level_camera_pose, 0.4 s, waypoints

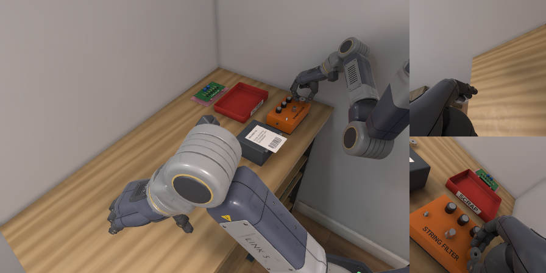R 319 621 784, 0 100 0, -85 0 52, 20, tips 15 29 124, 24 64 125, 6 64 124, -10 42 56, -22 42 51. L -123 420 214, 0 100 0, 96 0 -28, 96, tips 15 12 123, 21 -106 124, 4 -106 125, -13 -107 122, -28 -104 102. Base. Camera 697, -6 71 70, 100 9 0
R580655446500600500415500552020t500500500i500500500m500500500r500500500l500500500 L469605304500600500596500472096t500500500i500500500m500500500r500500500l500500500 B500500500

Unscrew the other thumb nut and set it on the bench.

R580655446500600500466500594023t500498500i500502500m500502500l501499501 L469605303500600500596500472096
